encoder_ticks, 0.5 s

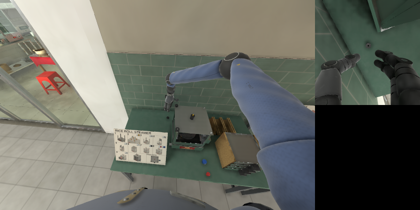R joints 91 10 -127 70 -56 13 -1, 891 -40 167, -1 0 -100, -90 43 1, 39, tips 0 -32 176, 15 30 178, -15 30 178. Torso joints 896. Base. Camera 140 4 973, 70 7 -72, 10 -100 0
3089,2161,606,2843,1414,2199,2040,39,0,-32,176,15,30,178,-15,30,178,896,0,0,2048

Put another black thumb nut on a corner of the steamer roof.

2985,2141,624,2741,1434,2155,1984,39,0,-32,177,15,31,178,-15,30,178,897,0,0,2048
